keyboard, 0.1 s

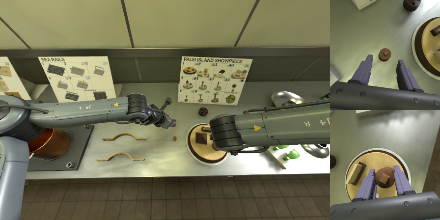R 280 512 173, 43 88 21, 45 0 -89, 38. L 27 540 298, 42 84 35, 64 0 -77, 52. Base. Camera 636, 0 83 56, 100 0 0

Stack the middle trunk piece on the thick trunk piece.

R> z11
